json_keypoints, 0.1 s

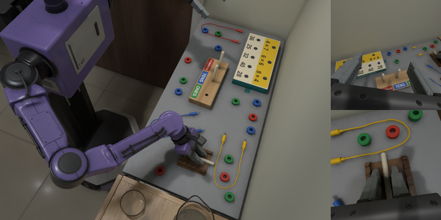R 611 -133 25, 60 -1 -80, -1 -100 0, 25. L 482 302 334, 84 -25 -48, -38 -91 -18, 94. Camera 629 -547 974, -19 49 -85, 93 38 1
{"right": {"points": [538.8, -131.9, 121.0, 611.1, -110.2, 25.0, 610.4, -155.7, 25.0]}, "left": {"points": [380.9, 332.5, 392.0, 460.1, 250.4, 323.9, 503.1, 353.9, 344.5]}}

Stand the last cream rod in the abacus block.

{"right": {"points": [538.8, -132.0, 120.3, 610.8, -122.8, 24.2, 610.6, -143.2, 24.2]}, "left": {"points": [380.9, 332.7, 391.9, 460.0, 250.5, 323.9, 503.1, 354.0, 344.4]}}
